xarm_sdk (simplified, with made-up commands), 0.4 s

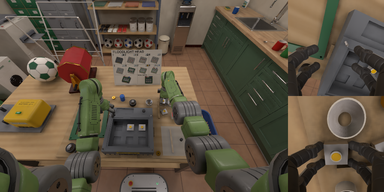R 655 -150 30, 1 -1 -100, -100 8 -1, 42, tips 18 -29 147, 18 29 147, -18 29 147, -18 -28 147. L 461 238 147, 0 0 -100, 34 -94 0, 62, tips 18 39 147, 18 -39 146, -18 -39 147, -18 39 147. Base. Head 0 52. Camera 110 1 786, 62 0 -79, 0 -100 0
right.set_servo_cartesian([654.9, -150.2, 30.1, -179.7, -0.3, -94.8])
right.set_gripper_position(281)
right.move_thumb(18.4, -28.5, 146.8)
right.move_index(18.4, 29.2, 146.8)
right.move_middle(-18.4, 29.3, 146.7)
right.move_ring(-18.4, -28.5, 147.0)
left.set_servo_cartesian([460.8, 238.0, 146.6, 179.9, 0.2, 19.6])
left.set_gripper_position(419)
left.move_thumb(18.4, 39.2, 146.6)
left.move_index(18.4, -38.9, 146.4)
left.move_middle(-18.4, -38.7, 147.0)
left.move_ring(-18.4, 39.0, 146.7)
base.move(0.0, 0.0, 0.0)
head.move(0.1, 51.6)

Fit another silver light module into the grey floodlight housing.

right.set_servo_cartesian([655.2, -150.1, 33.4, -179.7, -0.3, -94.8])
right.set_gripper_position(156)
right.move_thumb(18.4, -11.9, 141.8)
right.move_index(18.4, 4.8, 138.3)
right.move_middle(-18.4, 4.4, 138.9)
right.move_ring(-18.4, -4.3, 138.6)
left.set_servo_cartesian([460.9, 238.1, 146.5, 179.9, 0.2, 19.6])
left.set_gripper_position(418)
left.move_thumb(18.4, 39.5, 146.3)
left.move_index(18.4, -38.6, 146.4)
left.move_middle(-18.4, -38.6, 147.1)
left.move_ring(-18.4, 38.6, 146.0)
base.move(-0.1, 0.0, 0.0)
